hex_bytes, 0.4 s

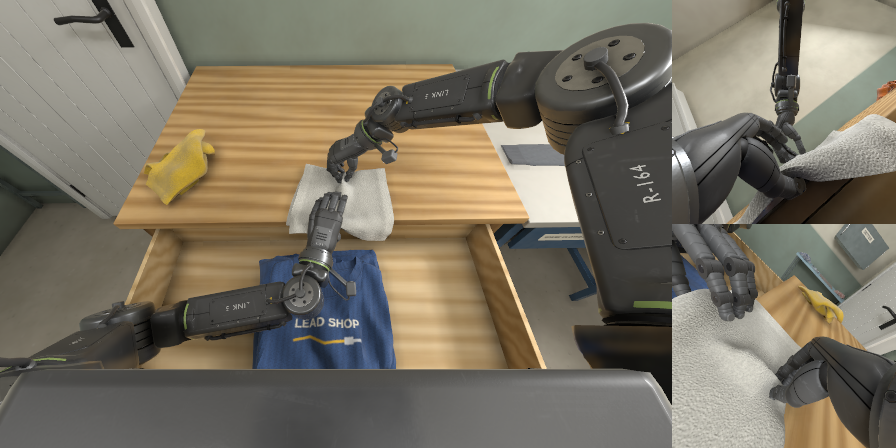R 15 477 440, 0 100 0, -100 0 3, 5, tips 13 28 106, 18 45 106, 4 46 105, -11 39 102, -23 40 92. L 8 464 326, 22 52 83, -14 86 -50, 50, tips 13 -10 104, 18 -73 106, 4 -71 105, -11 -70 102, -23 -65 92. Base. Head 0 57. Camera 637, 0 84 54, 100 0 0

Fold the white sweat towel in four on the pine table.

800800800800800800FFF8008008008008008008008008008008008008008008007F98237FA8008008008A98007C68007FF83E80080184E80180084E8007FF851800800800800800800
